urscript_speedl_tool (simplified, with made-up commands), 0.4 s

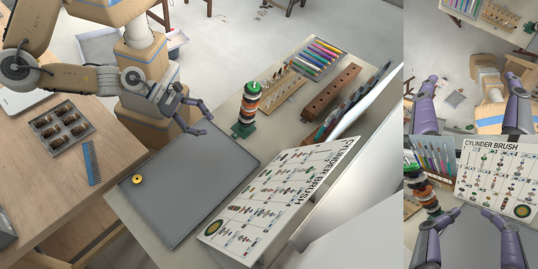R 14 624 452, 85 42 -32, -35 0 -93, 38, tips 0 -28 146, 0 27 147. L 196 325 1036, 0 100 0, -37 0 -93, 126, tips 0 75 146, 0 -74 147. Base. Camera 804, 0 83 55, 100 -1 0

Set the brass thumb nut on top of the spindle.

right: speedl(in_tool([-0.148, 0.160, -0.061, -0.17, -0.07, 0.07]), a=5)
right: rq_move(178)
right: set_thumb([0.000, 0.000, 0.000])
right: set_index([0.000, 0.000, 0.000])
left: speedl(in_tool([0.000, 0.000, 0.000, 0.00, 0.00, 0.00]), a=5)
left: rq_move(0)
left: set_thumb([0.000, 0.000, 0.000])
left: set_index([0.000, 0.000, 0.000])
set_base([0.000, 0.000, 0.000])
